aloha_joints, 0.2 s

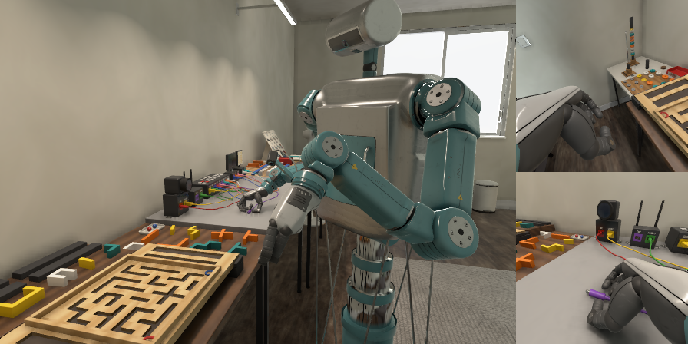R joints -39 17 57 84 102 -54 -30, 149 -557 -3, 43 46 -77, 74 -68 0, 13, tips 18 27 106, 18 67 107, 6 43 74. L joints 30 20 -20 116 0 -98 77, 540 239 190, 32 -27 -91, -65 -76 0, 10, tips 17 -29 106, 17 -65 108, 7 -44 74. Torso joints 351. Base. Camera 810 702 436, -48 -86 -18, -87 49 0
[0.529, 0.355, -0.341, 2.021, -0.003, -1.718, 1.352, 0.10, 0.017, -0.029, 0.106, 0.017, -0.065, 0.108, 0.007, -0.044, 0.074, -0.682, 0.290, 0.987, 1.459, 1.773, -0.942, -0.523, 0.14, 0.018, 0.027, 0.106, 0.018, 0.067, 0.107, 0.006, 0.043, 0.074, 0.351, 0.000, 0.000, 0.000]

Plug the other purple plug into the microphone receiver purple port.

[0.530, 0.354, -0.342, 2.021, -0.004, -1.719, 1.352, 0.10, 0.017, -0.030, 0.106, 0.017, -0.064, 0.108, 0.007, -0.044, 0.074, -0.680, 0.290, 0.986, 1.454, 1.772, -0.942, -0.527, 0.07, 0.018, 0.032, 0.107, 0.018, 0.063, 0.108, 0.006, 0.044, 0.074, 0.351, 0.000, 0.000, 0.000]
